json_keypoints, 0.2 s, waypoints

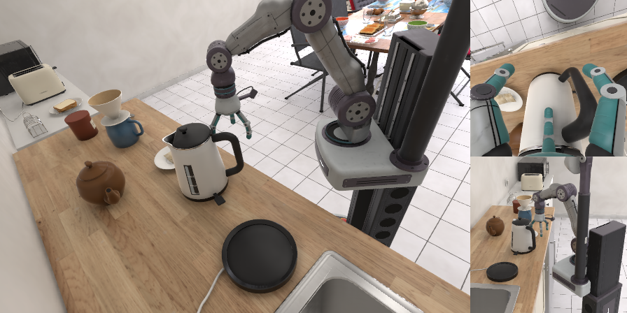R 411 28 150, 1 0 -100, 0 100 0, 102, tips 0 -58 123, 50 29 123, -49 29 124. Camera 315 677 597, 12 -76 -64, -99 -4 -14
{"arm": {"points": [409.6, 27.7, 270.4, 410.6, -33.2, 150.4, 410.5, 88.6, 150.4], "thumb": [0.0, -58.0, 123.3], "index": [49.9, 28.8, 122.9], "middle": [-49.4, 28.5, 123.5]}}

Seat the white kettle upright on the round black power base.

{"arm": {"points": [405.0, 30.1, 273.0, 405.2, -25.1, 152.6, 414.8, 86.5, 153.6], "thumb": [0.0, -52.0, 123.3], "index": [44.9, 25.8, 122.9], "middle": [-46.4, 26.5, 123.5]}}
